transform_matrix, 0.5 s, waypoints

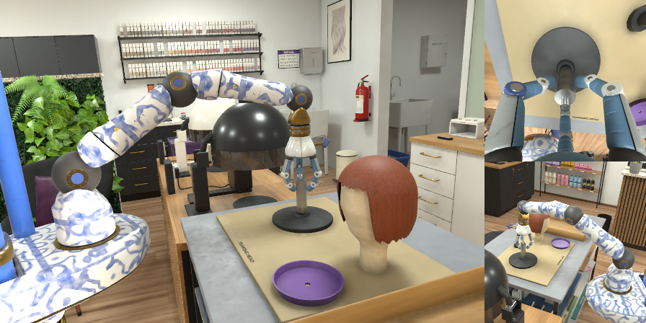R 585 -283 123, 1 1 -100, -72 -69 -1, 36, tips 0 -27 146, 22 13 146, -22 13 146. Base. Camera -163 -903 433, 63 74 -23, 75 -66 -6
matrix: 0.690 -0.724 0.007 0.585 -0.724 -0.690 0.009 -0.283 -0.002 -0.012 -1.000 0.123; gripper: 0.036; thumb: 0.000 -0.027 0.146; index: 0.022 0.013 0.146; middle: -0.022 0.013 0.146
base: 0.000 0.000 0.000

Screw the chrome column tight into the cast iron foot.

matrix: 0.970 0.243 0.006 0.585 0.243 -0.970 0.010 -0.282 0.008 -0.008 -1.000 0.123; gripper: 0.037; thumb: 0.000 -0.026 0.146; index: 0.023 0.013 0.147; middle: -0.023 0.014 0.147
